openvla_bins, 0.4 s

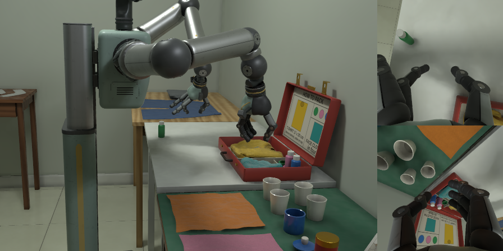R 221 31 1328, 13 87 47, -83 -16 54, 34, tips 0 -27 145, 23 25 147, 0 25 146, -23 25 147. L 25 -68 1913, -15 75 65, 97 -3 25, 44, tips 0 32 145, 23 -102 130, 0 -30 147, -23 -100 131. Base. Camera 1312, 3 -97 -24

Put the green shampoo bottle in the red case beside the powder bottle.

128 128 128 128 128 128 70 128 128 128 128 128 128 128 128 128 128 128 128 97 131 144 137 73 117 90 128 128 128 128 128 128 128 128 128 128 128 128 128 128 128
